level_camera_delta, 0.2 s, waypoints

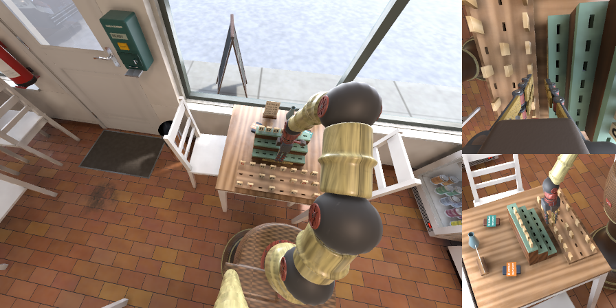R 287 882 498, 0 100 -1, 17 1 98, 26. Base. Camera 1757, 0 86 50, 100 0 0

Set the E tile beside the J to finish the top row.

R483531481500500500500 B500500500
